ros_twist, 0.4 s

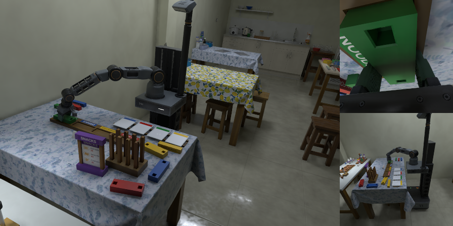R 540 -454 42, 0 -32 -95, 100 0 0, 55. Base. Camera 1620 807 839, -83 -36 -42, -43 90 8

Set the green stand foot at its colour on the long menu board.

twist: {linear: {x: 0.000, y: 0.000, z: 0.001}, angular: {x: 0.00, y: 0.00, z: 0.00}}
gripper: {position: 0.067}
cmd_vel: {linear: {x: 0.000, y: 0.000}, angular: {z: 0.000}}
